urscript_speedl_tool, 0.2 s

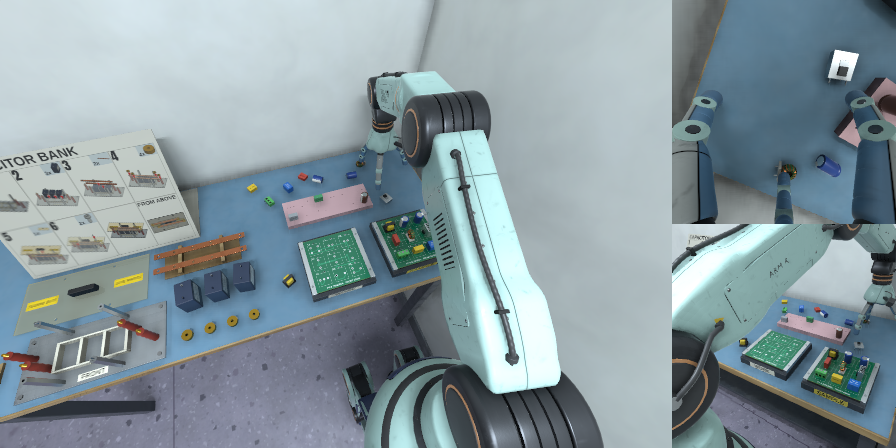R 147 651 632, 10 99 -10, -95 7 -31, 142, tips 0 -82 147, 71 41 147, -70 40 147. Base. Camera 1489, 0 84 54, 100 0 0

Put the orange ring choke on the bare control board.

speedl(in_tool([0.019, -0.072, 0.012, 0.00, 0.00, 0.00]), a=5)
rq_move(0)
set_thumb([0.000, 0.000, 0.000])
set_index([0.000, 0.000, 0.000])
set_middle([0.000, 0.000, 0.000])
set_base([0.000, 0.000, 0.00])
